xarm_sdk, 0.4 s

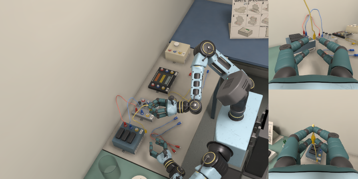R 452 80 393, 94 34 -9, 34 -94 0, 0, tips 19 -6 131, 19 6 131, -19 10 130, -19 -11 130. L 437 132 114, 85 -53 2, -53 -85 -2, 25, tips 19 22 129, 19 -19 129, -19 -19 129, -19 19 129. Base. Camera -11 815 1615, 38 -51 -77, -88 -45 -13
right.set_servo_cartesian([452.3, 80.1, 393.3, 178.5, -84.9, 21.4])
right.set_gripper_position(0)
right.move_thumb(19.4, -5.8, 131.3)
right.move_index(18.6, 6.1, 131.3)
right.move_middle(-18.6, 10.5, 130.4)
right.move_ring(-18.6, -10.6, 130.1)
left.set_servo_cartesian([437.1, 131.9, 114.2, -48.7, -88.2, -163.1])
left.set_gripper_position(187)
left.move_thumb(18.7, 22.0, 129.2)
left.move_index(18.6, -18.8, 128.8)
left.move_middle(-18.6, -18.9, 129.0)
left.move_ring(-18.6, 18.9, 129.0)
base.move(0.0, 0.0, 0.0)

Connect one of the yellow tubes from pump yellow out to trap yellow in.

right.set_servo_cartesian([452.7, 79.9, 393.2, 178.6, -84.9, 21.3])
right.move_thumb(18.9, 26.9, 106.3)
right.move_index(18.6, -37.6, 90.8)
right.move_middle(-18.6, -32.2, 94.5)
right.move_ring(-18.6, 31.5, 95.2)
left.set_servo_cartesian([479.7, 102.8, 124.8, -53.3, -86.0, -161.6])
left.set_gripper_position(0)
left.move_thumb(18.7, 10.7, 126.9)
left.move_index(18.6, -2.9, 123.9)
left.move_middle(-18.6, -2.5, 124.1)
left.move_ring(-18.6, 2.6, 124.2)
